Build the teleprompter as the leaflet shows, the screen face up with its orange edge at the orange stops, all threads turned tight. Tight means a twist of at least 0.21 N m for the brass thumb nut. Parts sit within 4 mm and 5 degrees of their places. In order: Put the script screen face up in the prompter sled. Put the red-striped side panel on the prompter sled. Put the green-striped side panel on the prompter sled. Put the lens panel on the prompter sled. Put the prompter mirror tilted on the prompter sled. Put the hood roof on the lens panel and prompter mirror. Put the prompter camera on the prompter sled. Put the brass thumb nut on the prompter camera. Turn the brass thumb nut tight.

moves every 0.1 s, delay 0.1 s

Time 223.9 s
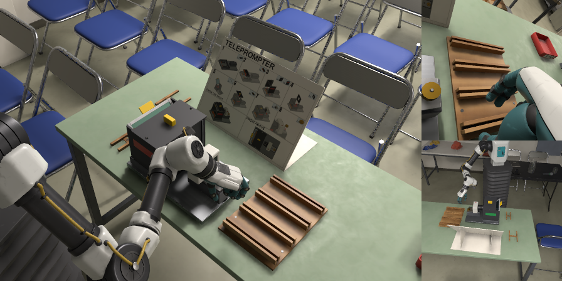C544 R509732439500600500598500517044t509518624i521577626m504577625r490543556l478542551e452694361

hold
hold
hold
hold
hold
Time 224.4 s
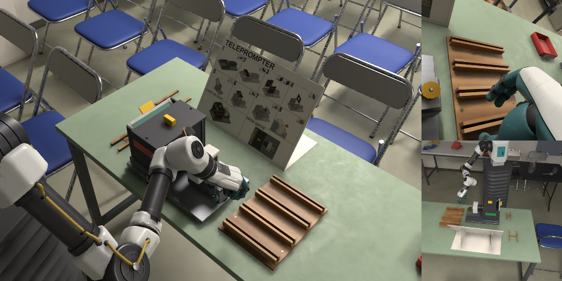C544 R509732439500600500598500517044t509518624i521577626m504577625r490543556l478542551e452694361

hold
hold
hold
hold
hold
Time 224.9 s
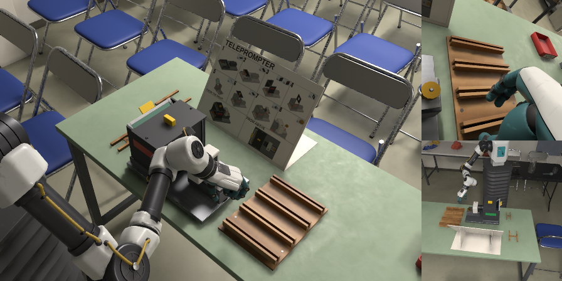C544 R509732439500600500598500517044t509518624i521577626m504577625r490543556l478542551e452694361

done
